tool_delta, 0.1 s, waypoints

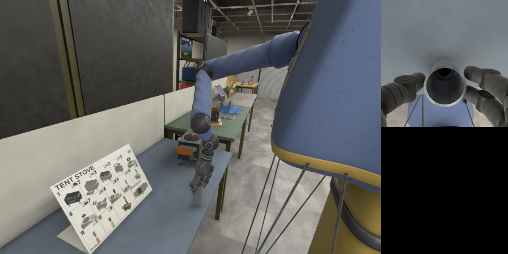R 68 601 781, -14 99 9, 57 0 82, 50, tips 0 -37 177, 15 36 178, -15 36 178. Base. Camera 721, 2 34 94, 100 -5 0

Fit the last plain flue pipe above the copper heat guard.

R500500500500500500478t500503500i500491500m500493500 B500500500
